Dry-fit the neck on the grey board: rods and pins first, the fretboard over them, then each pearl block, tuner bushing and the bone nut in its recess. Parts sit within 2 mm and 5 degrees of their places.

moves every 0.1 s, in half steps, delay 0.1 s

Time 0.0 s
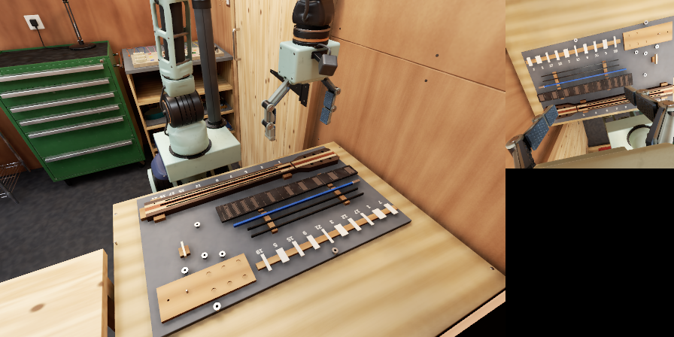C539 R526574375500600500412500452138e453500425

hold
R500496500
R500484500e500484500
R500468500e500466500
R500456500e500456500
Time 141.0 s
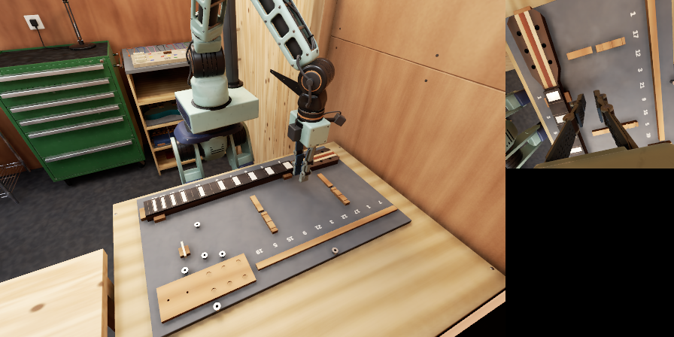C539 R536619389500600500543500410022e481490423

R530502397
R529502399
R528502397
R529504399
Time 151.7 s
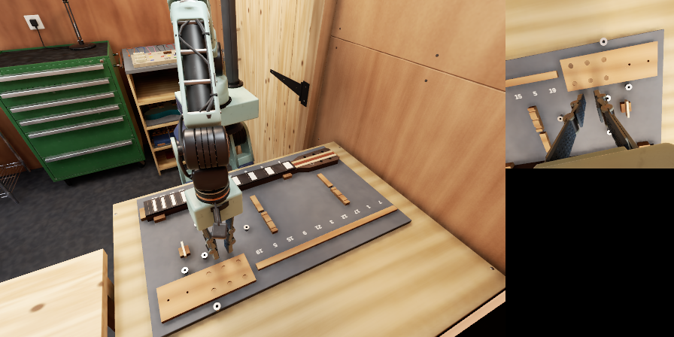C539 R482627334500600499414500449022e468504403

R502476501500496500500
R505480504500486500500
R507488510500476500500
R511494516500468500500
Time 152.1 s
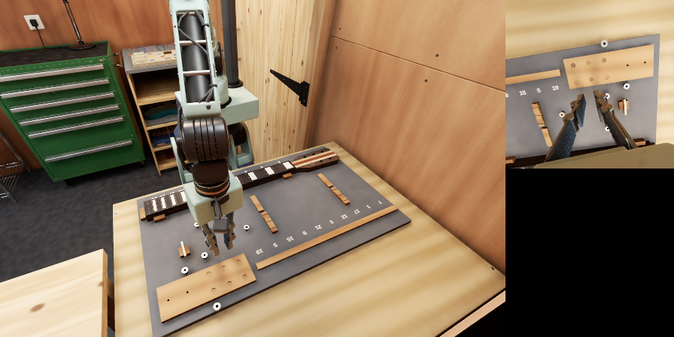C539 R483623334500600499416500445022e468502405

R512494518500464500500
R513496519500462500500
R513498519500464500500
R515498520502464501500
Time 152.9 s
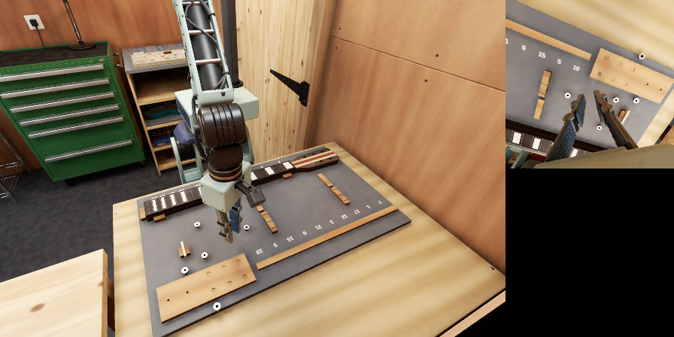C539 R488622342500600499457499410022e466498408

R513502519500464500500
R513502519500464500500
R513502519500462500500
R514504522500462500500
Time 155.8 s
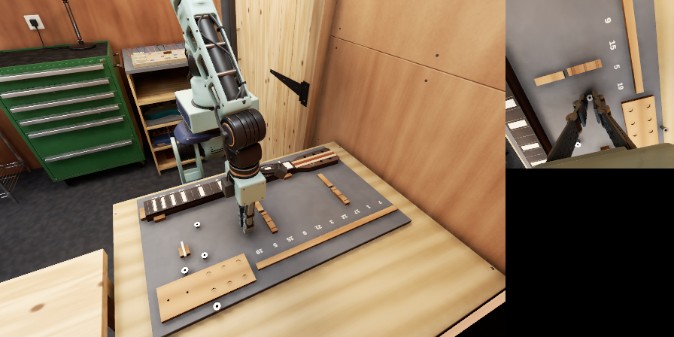C539 R496631353500600499543499410013e462499407

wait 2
R500488500
R501474503
R509462515
R519458530
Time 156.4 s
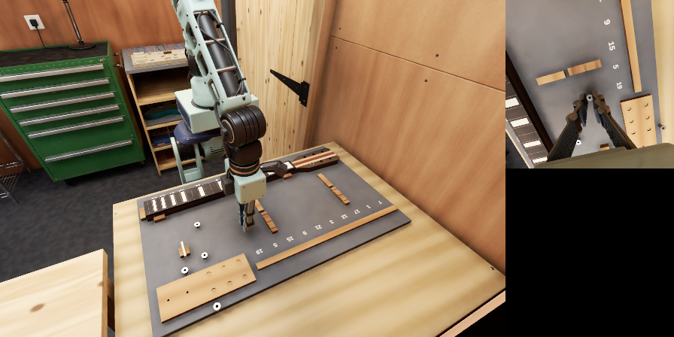C539 R496628354500600499543499410013e462498408

R536464553
R547476571
R556488582
R558494587
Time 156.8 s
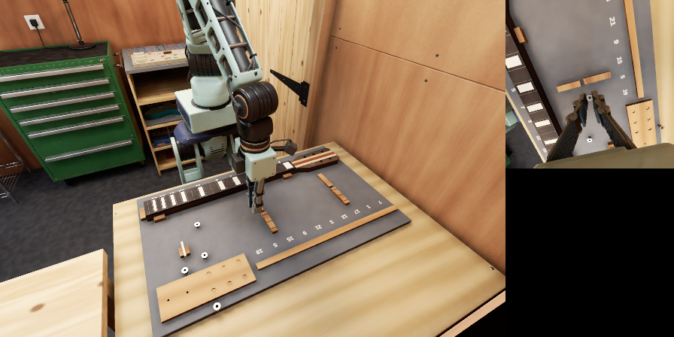C539 R503621364500600498543499410013e464491417

R555498588
R555500588
R558500587
R558500587
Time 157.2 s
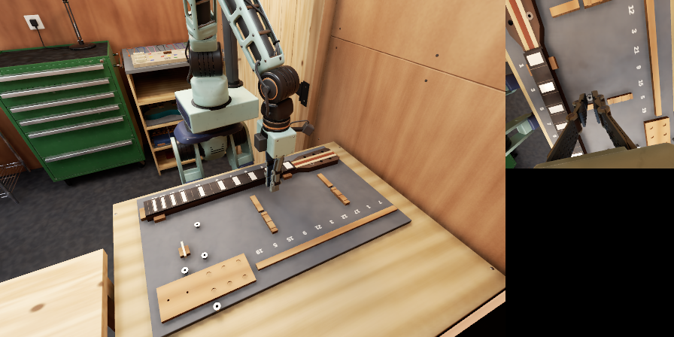C539 R516620383500600498543499410013e471486425

R557500589
R556500586
R556502586
R556502586
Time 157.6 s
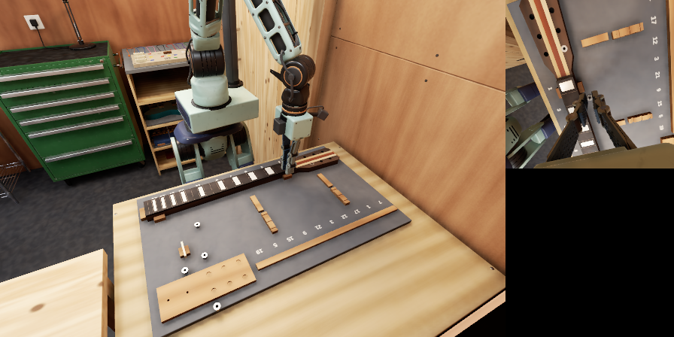C539 R528620402500600499543499410013e478484432

R555504583
R553508578
R544512568
R534516552
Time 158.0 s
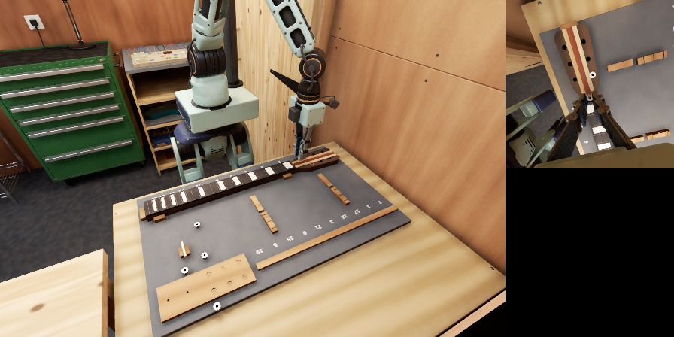C539 R540621420500600499543499410013e486484437

R520518533
R511518516
R505510504
R500504500
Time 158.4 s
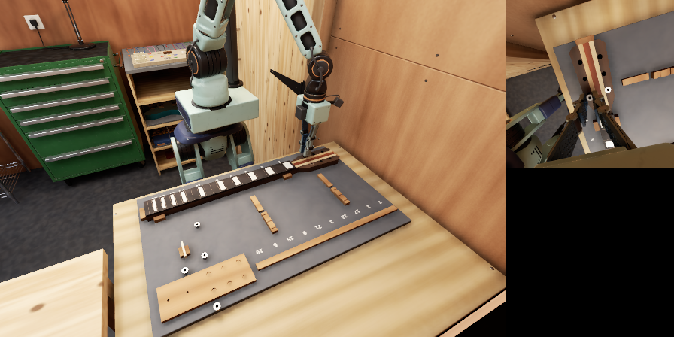C539 R545625429500600499543499410013e492486438

hold
hold
R500502500
R500504500
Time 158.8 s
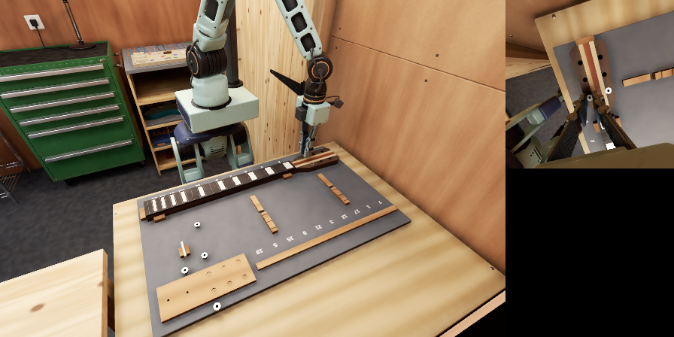C539 R545625429501600499543499410013e492486437

R500506500
R500506500
R500504500
hold
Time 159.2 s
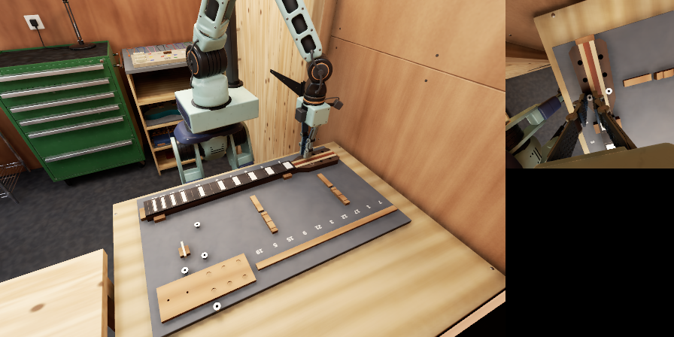C539 R545626429500600499543499410013e493486437

hold
R500506500
R500510500
R500508500
hold
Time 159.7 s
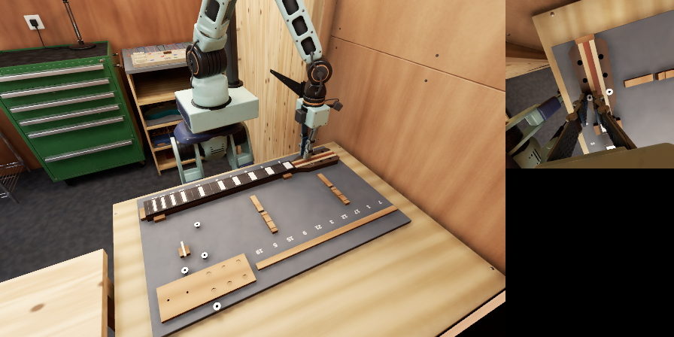C539 R545628429501600499543499410013e494487436

hold
R500502500500500500510
R500502500500500500509
hold
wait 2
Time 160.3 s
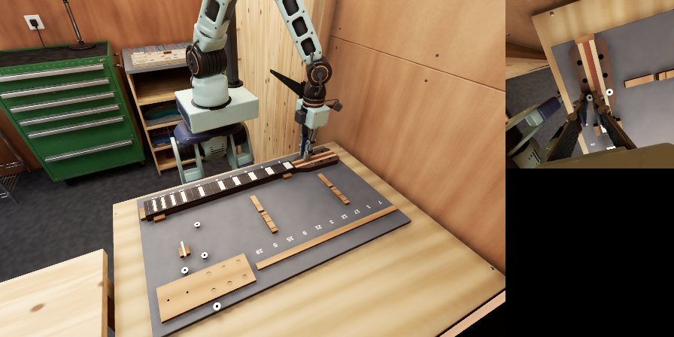C539 R545628429501600499543499410015e494487436

hold
hold
hold
R500490500
R497478497
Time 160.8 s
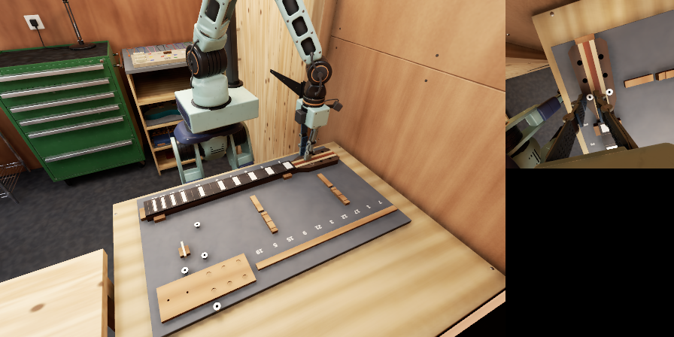C539 R545628429501600499543499410022e494487436

R483470484
R467470470
R449476453
R434486442
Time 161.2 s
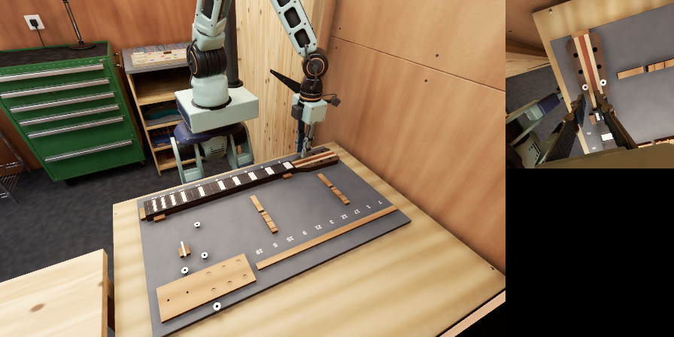C539 R540621424501600499543499410022e488484438

R427494437
R424498434
R422500433
R425500432
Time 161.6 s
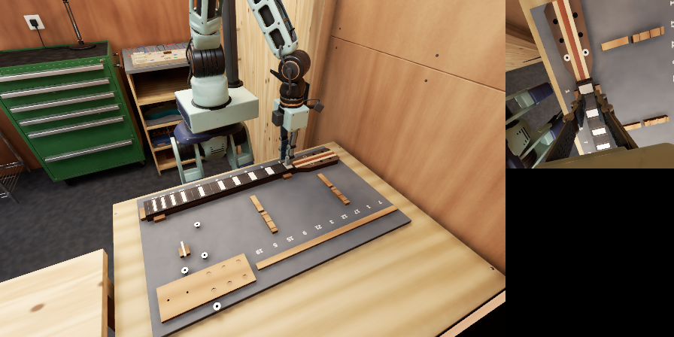C539 R524620410501600500543499410022e477481437

R425500432
R424500434
R424500434
R423500431
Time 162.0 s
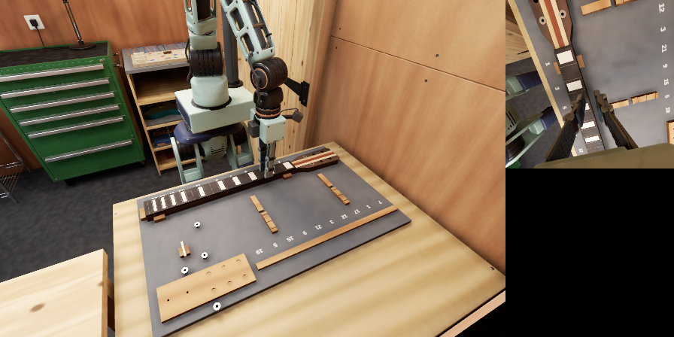C539 R508620395501600500543499410022e469481434

R425500432
R424500434
R424500434
R424500434
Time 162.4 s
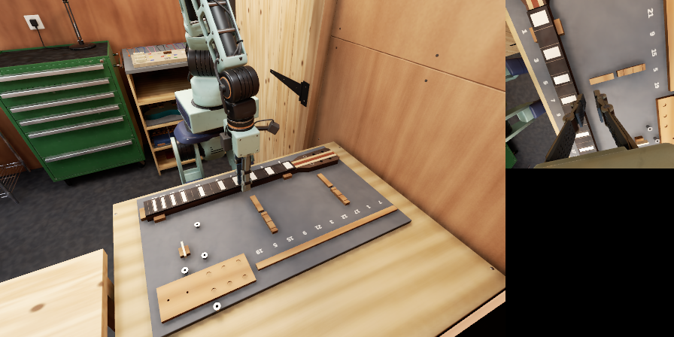C539 R491620381501600500543499410022e461483429

R425502432
R425504432
R426508435
R432514441
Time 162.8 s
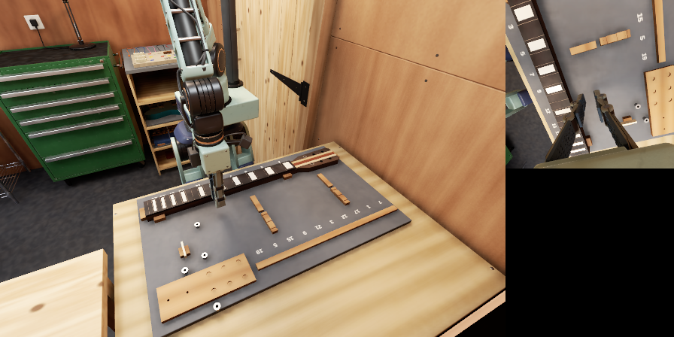C539 R475621366501600500543499410022e453487423

R445522452
R458526462
R477526479
R489522491
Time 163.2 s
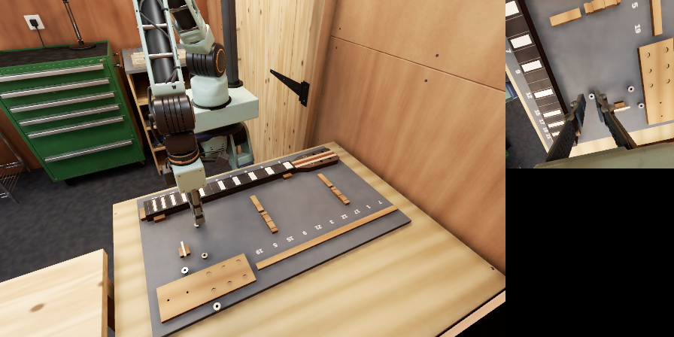C539 R464625356500600500543500410022e447492416

hold
R501502498
hold
hold
R500510500
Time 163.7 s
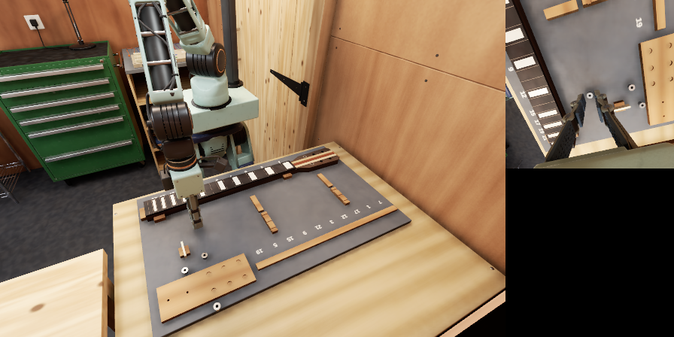C539 R463628355500600499543499410022e447494414

R500518500
R500518500
R500508500
R500502500
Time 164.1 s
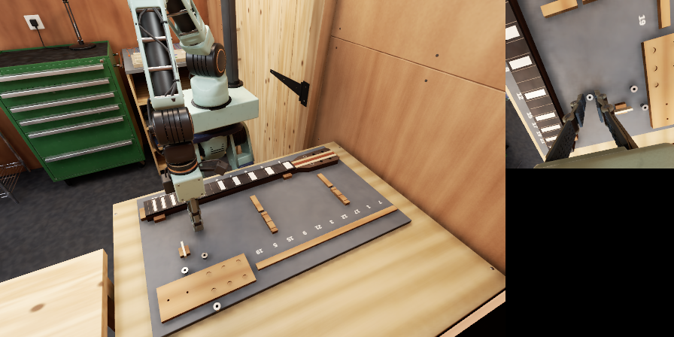C539 R463631355500600499543499410022e447495412

hold
R500500500500500500478
hold
hold
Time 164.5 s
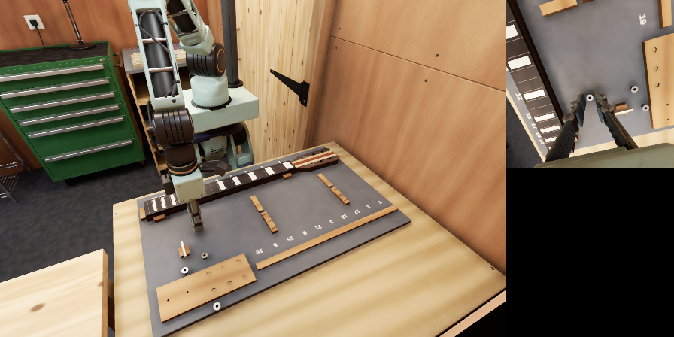C539 R463631355500600499543499410019e447496412

hold
hold
hold
hold
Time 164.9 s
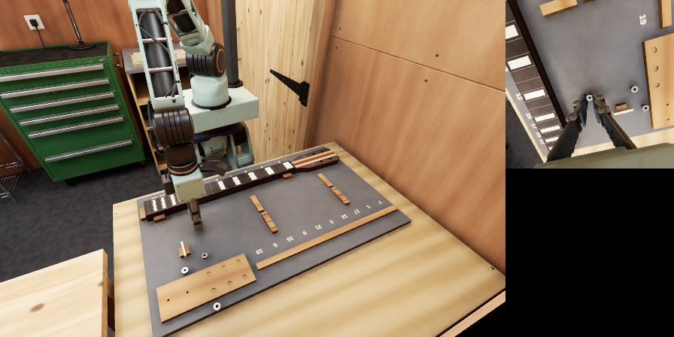C539 R463631355500600499543499410013e447496412

hold
R500488500
R502474501
R514460508
R530454522
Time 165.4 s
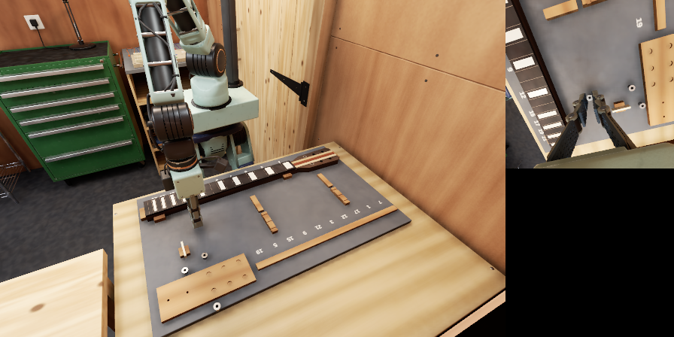C539 R463627356500600499543499410013e447494414

R554460537
R573474552
R585486560
R589494561
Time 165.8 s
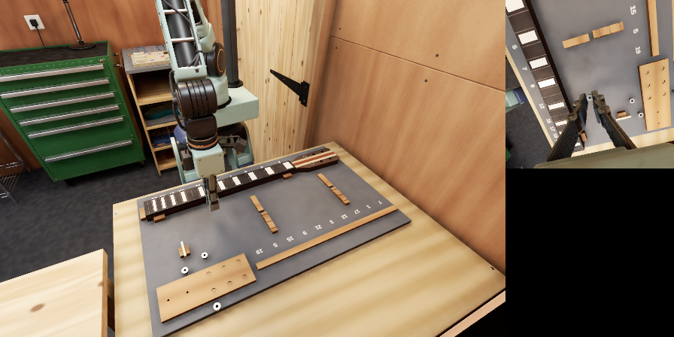C539 R476620365500600499543499410013e452488422

R588500563
R588502563
R588500563
R590500564
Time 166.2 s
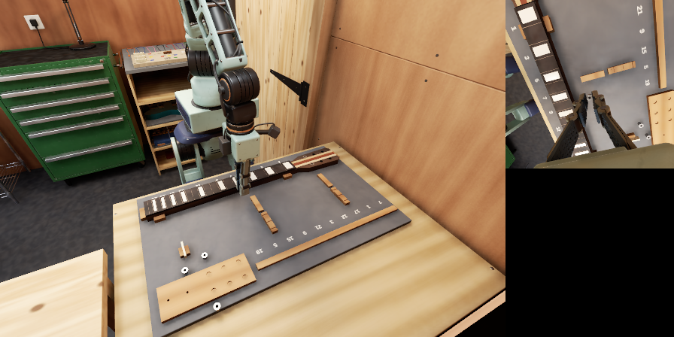C539 R495619378500600499543499410013e461484427

R591500562
R589500561
R587500560
R586500562
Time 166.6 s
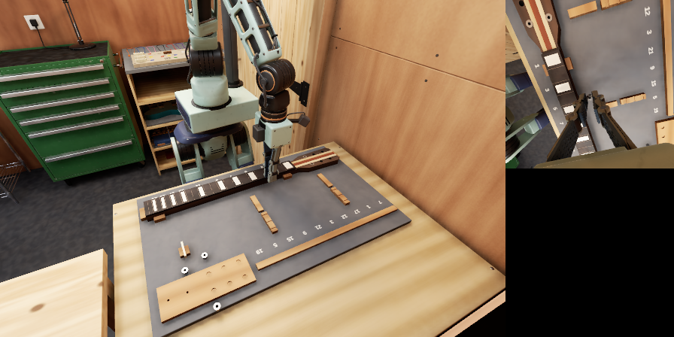C539 R515619392500600499543499410013e471483430

R588500563e538508504
R591500562
R591500562
R589502561
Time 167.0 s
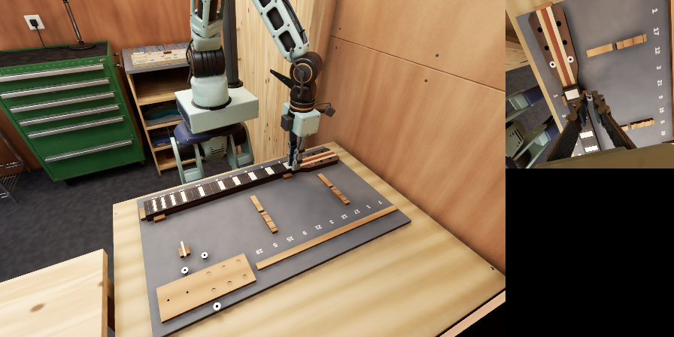C539 R534619405500600499543499410013e480484432

R584506561
R582510558
R569514548
R552518536
